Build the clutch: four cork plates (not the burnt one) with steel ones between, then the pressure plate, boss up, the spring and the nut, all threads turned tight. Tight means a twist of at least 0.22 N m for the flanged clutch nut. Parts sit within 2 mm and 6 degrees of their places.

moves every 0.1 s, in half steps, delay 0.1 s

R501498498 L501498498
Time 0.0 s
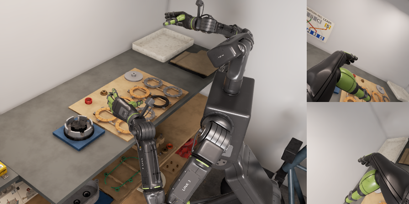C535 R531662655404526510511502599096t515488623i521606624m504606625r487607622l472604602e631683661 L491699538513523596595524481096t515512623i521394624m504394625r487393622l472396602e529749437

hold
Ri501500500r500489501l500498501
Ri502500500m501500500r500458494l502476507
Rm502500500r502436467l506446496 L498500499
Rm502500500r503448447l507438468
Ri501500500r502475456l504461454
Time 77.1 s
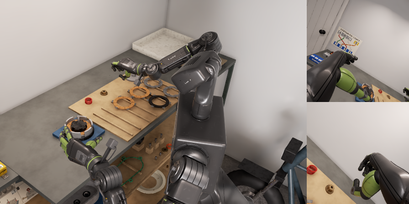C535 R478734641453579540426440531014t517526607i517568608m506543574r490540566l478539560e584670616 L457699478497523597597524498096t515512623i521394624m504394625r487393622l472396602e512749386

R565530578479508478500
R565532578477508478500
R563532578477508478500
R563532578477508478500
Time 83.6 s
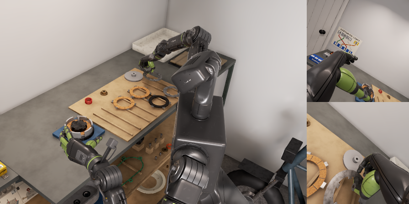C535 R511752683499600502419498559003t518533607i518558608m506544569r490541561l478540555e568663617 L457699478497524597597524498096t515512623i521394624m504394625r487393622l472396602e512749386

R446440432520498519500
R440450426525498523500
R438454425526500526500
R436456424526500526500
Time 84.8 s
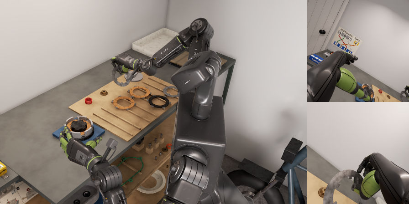C535 R469725635456576547433437540003t518533607i518558608m506544569r490541561l478540555e564655613 L457699478497524597597524498096t515512623i521394624m504394625r487393622l472396602e512749386

R435498415494498489500e422490494
R439504417486498481500e418474477
R445512419479498476500e423474473
R449516423476498473500e434490482
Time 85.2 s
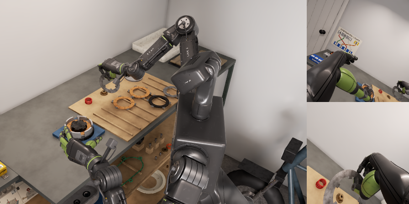C535 R456727617467585540426450545003t518533607i518558608m506544569r490541561l478540555e547651609 L457699478497524597597524498096t515512623i521394624m504394625r487393622l472396602e512749386

R454518432476500473500e443502487
R457518437476500473500e444508488
R458520438475498472500e444512490
R459520436475498472500e441518491
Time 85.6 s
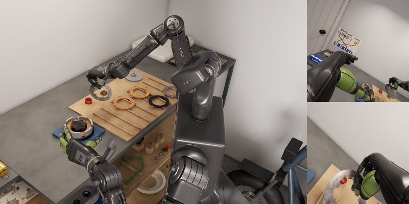C535 R447733602486596524417476551003t519533607i518558608m506544569r490541561l478540555e534652606 L457699478497524597597524498096t515512623i521394624m504394625r487393622l472396602e511749386

R459520436475500472500e438526492
R459522436475500472500e437534491
R457522435476500473500e433540490
R458522438476500473500e431542483
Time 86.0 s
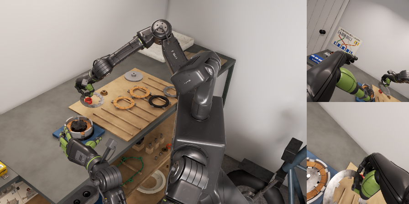C535 R438738587507600506415503553003t519533607i518558608m506544569r490541561l478540555e519659604 L457700478497523597597523498096t515512623i521394624m504394625r487393622l472396602e512749386

R458524438476498473500
R460530438478498476500
R463536444482500482500
R475536460489500489500e455536477
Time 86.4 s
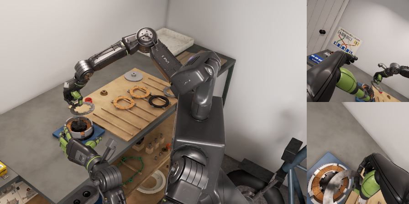C535 R430745573526596490417527550003t518533607i518558608m506544569r490541561l478540555e505666596 L457699478497523597597524498096t515512623i521394624m504394625r487393622l472396602e511749386

R486530477495500496500e474536494
R495516491e488524502
R501504498
hold
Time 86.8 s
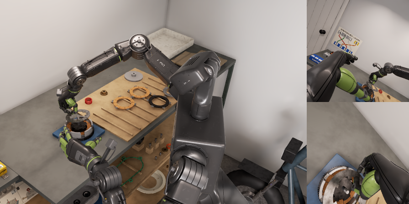C535 R428750570528595489418530549003t519533607i518558608m506544569r490541561l478540555e501671595 L457699478497523597597524498096t515512623i521394624m504394625r487393622l472396602e512749386

hold
hold
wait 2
R504496502
hold
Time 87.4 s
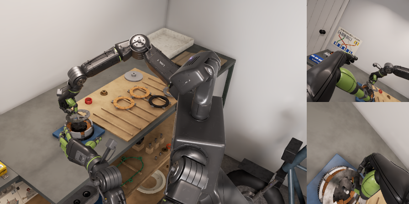C535 R428750570528595489418530549003t519533607i518558608m506544569r490541561l478540555e501671595 L457700478497523597597524498096t515512623i521394624m504394625r487393622l472396602e512749386

hold
hold
R503512499
R503528497500498500500
R502534496500496500500t499504497
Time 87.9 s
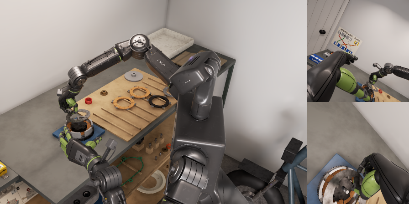C535 R428752570528595489418530549003t519533607i518558608m506544569r490541561l478540555e501672595 L457699478497523597597524498096t515512623i521394624m504394625r487393622l472396602e512749386

R501530498
R503516499
hold
hold
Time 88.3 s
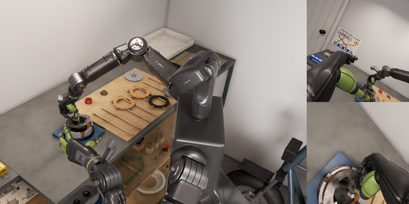C535 R428757569528595489417530548003t518533607i518558608m506544569r490541561l478540555e500674595 L457700478497523597597523498096t515512623i521394624m504394625r487393622l472396602e512749386

hold
hold
R501498503497502501500
hold
R502496501500502500500
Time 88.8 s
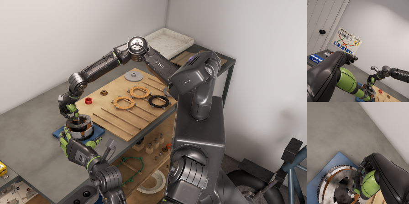C535 R428757570527595488417530548003t518533607i518558608m506544569r490541561l478540555e500674596 L457699478497523597597524498096t515512623i521394624m504394625r487393622l472396602e512749386

hold
hold
Rt499503498i500497500
Rt500501499i500499500
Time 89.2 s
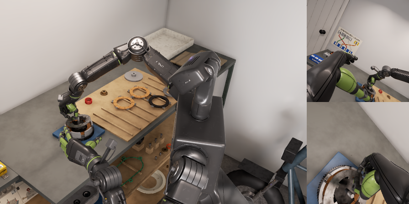C535 R428757570527595488418530549003t518533607i518558608m506544569r490541561l478540555e500674595 L457699478497523597597524498096t515512623i521394624m504394625r487393622l472396602e512749386

R502498501t500499500i500501500
Rt500498500i500502499
Rt500498500
hold
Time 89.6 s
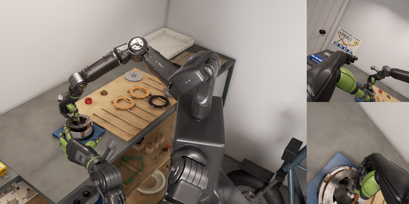C535 R428757570527595488418530549005t518532607i518559608m506544569r490541561l478540555e500674595 L457699478497523597597524498096t515512623i521394624m504394625r487393622l472396602e512749386

Rt500498500i500504500m500500502r500500502l500500501
R500498500l501499502
R497498503t499497499i499506500m500500504r500499503l501499503
R497498503m500500504r500499503
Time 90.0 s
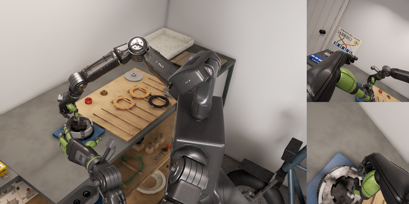C535 R428757570527595488418530549009t518529607i518563607m506544570r490541563l479540556e499674595 L457699478497523597597524498096t515512623i521394624m504394625r487393622l472396602e512749386

R498498504t499496500i499505500r500500502l500500502
R498498504r500500502
R498498504t500496500i500504500l500500501
R498498504
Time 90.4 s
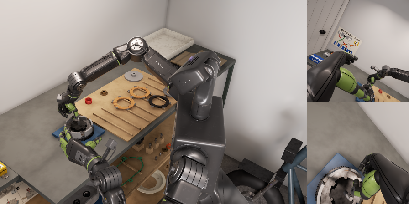C535 R427757571527595488418530549016t517525607i517569608m506544574r490540566l479539559e499675595 L457699478497523597597524498096t515512623i521394624m504394625r487393622l472396602e512749386

R498496504i500502500
hold
R502498501
hold
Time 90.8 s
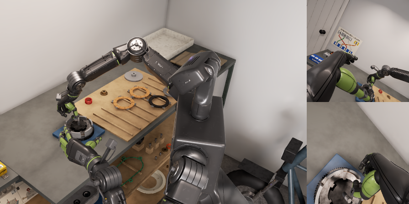C535 R426757571527595488418530549019t517523606i517571608m506544574r490540566l479539559e499675595 L457699478497523597597524498096t515512623i521394624m504394625r487393622l472396602e512749386

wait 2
R500482500e503500503
R501464498500500504500e509490506
R507452492505500513500e519474508
R514450486511500522500
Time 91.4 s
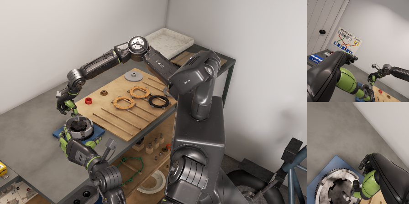C535 R426751570523597490417525549019t517523606i517571608m506544574r490540566l479539559e501672596 L457700478497523597597523498096t515512623i521394624m504394625r487393622l472396602e512749386

R518456483513500527500
R518464482512500529500
R515474485510502523500
R511482489507502516500
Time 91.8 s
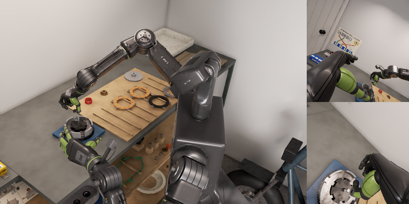C535 R429743567503600498414504551019t517523606i517571608m506544574r490540566l479539559e507665597 L457699478497523597597524498096t515512623i521394624m504394625r487393622l472396602e512749386

R504490495503500508500
hold
R502498501
hold
hold
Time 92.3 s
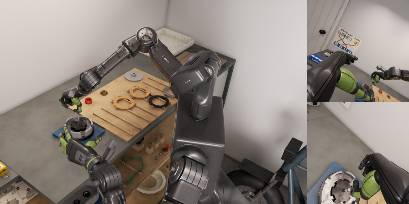C535 R429742567500600500414500551019t517523606i517571608m506544574r490540566l479539559e508664597 L457699478497523597597524498096t515512623i521394624m504394625r487393622l472396602e512749386

Rt500498504i499503506m500500505
Rt500489514i500514515m499505523
Rt502477517i503526517m498528544
Rt498469512i506528510m499552544
Rt499476504i506519502m499552527
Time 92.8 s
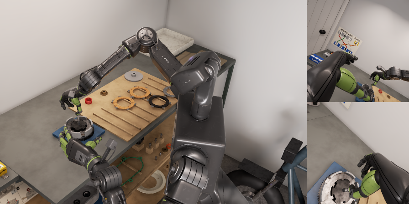C535 R429742567500600500414500551066t518501624i519597626m504567617r490540566l479539559e508664597 L457699478497523597597524498096t515512623i521394624m504394625r487393622l472396602e512749386

Rt498488500i505508499m502538508
Rt499495499m502518501
Ri501501500m502508500
R504498502502500501500t499506501i500495501m501493500
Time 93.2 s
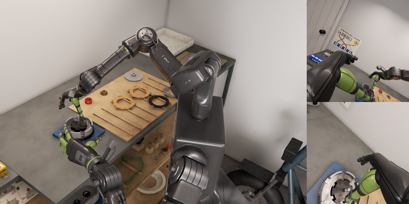C535 R429742567500600500414500551096t516488623i524605624m506605626r490540566l479539559e508664597 L457699478497523597597524498096t515512623i521394624m504394625r487393622l472396602e512749386

R509492510502500505500t499511501i500488501m500489500
R518486520504500510500t500515501i500489500m500489500
R528480537510502519500t500512500i500493499m500489500
R535474551513502527500t500511500i500492499m500488500
